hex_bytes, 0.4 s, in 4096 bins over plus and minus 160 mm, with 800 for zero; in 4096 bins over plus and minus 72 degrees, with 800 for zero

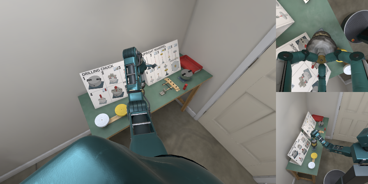R 3 560 535, 0 100 0, -53 0 -84, 21, tips 0 -20 135, 16 9 136, -17 10 136. Base. Head 46 52. Camera 825, 0 79 61, 100 0 0

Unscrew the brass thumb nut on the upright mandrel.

7FD7FD8077FE801CDDDCC80083580E7DA7F07FF8247F17FF800800800800800
